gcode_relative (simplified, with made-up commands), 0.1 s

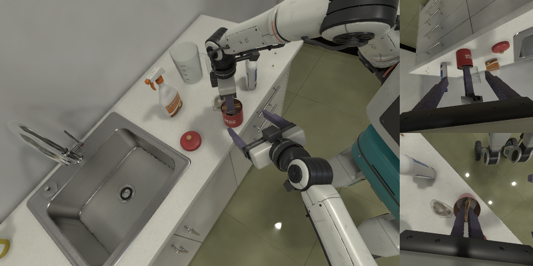R 411 -374 923, 0 0 -100, 22 98 0, 10. L 390 -244 988, 15 -85 -50, 98 17 0, 105. Camera 501 81 1554, 5 -52 -85, -95 25 -21

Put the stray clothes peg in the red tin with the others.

T1 G91 G1 X0.2 Y-0.3 Z-13.8 A0.0 B0.0 C0.0 S0.0
